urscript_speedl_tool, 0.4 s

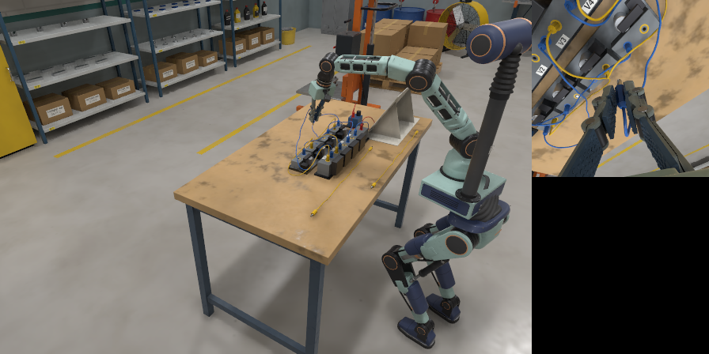R 206 695 1621, -14 95 28, -91 -1 -41, 13. Base. Camera 944, -1 53 85, 100 2 0

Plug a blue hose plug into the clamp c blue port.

speedl(in_tool([-0.080, -0.135, 0.167, -0.16, -0.31, -0.51]), a=5)
rq_move(255)
set_base([0.000, 0.000, 0.000])
